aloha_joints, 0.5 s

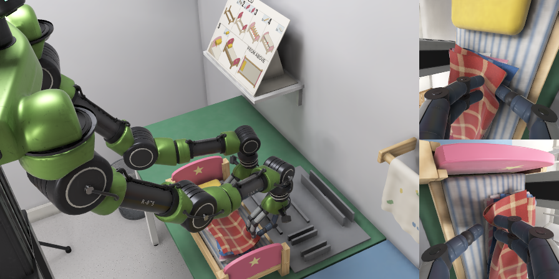R joints -19 37 42 -1 -75 -161, 559 -31 125, -59 0 -80, -80 0 59, 14, tips 0 -16 145, 12 15 146, -12 14 146. L joints -8 28 57 -1 -81 -167, 549 140 126, -59 -5 -81, 80 7 -59, 15, tips 0 17 145, 12 -15 146, -12 -15 146. Torso joints 757. Base. Camera 90 -942 1292, 28 74 -61, 91 -41 -8
[-0.137, 0.484, 1.000, -0.015, -1.419, -2.918, 0.12, 0.000, 0.017, 0.145, 0.012, -0.015, 0.146, -0.012, -0.015, 0.146, -0.332, 0.642, 0.730, -0.021, -1.311, -2.809, 0.11, 0.000, -0.016, 0.145, 0.012, 0.015, 0.146, -0.012, 0.014, 0.146, 0.757, 0.000, 0.000, 0.000]

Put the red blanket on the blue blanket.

[-0.137, 0.497, 0.996, -0.025, -1.383, -2.916, 0.11, 0.000, 0.016, 0.145, 0.012, -0.015, 0.146, -0.012, -0.015, 0.146, -0.332, 0.624, 0.789, -0.036, -1.306, -2.807, 0.12, 0.000, -0.017, 0.146, 0.012, 0.015, 0.146, -0.012, 0.015, 0.146, 0.757, 0.000, 0.000, 0.000]
